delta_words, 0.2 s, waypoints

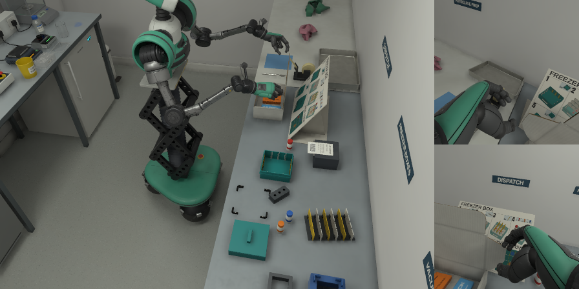R 232 1107 1462, 44 79 43, 89 -34 -29, 34, tips 15 22 124, 24 71 125, 7 72 125, -10 40 66, -21 39 59. L 325 1108 1848, 39 64 -66, -86 0 -51, 34, tips 15 -22 124, 24 -71 125, 6 -72 125, -10 -40 66, -22 -40 59. Base. Camera 1329, -3 70 71, 100 4 0

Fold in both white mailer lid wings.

R near 18 tipaway 9 cw 11 tipleft 2 close 1t500500500i500500500m500500500r500500499l500500500 L right 0t500500500i500500500m500500500r500500500l500500500 B500500500
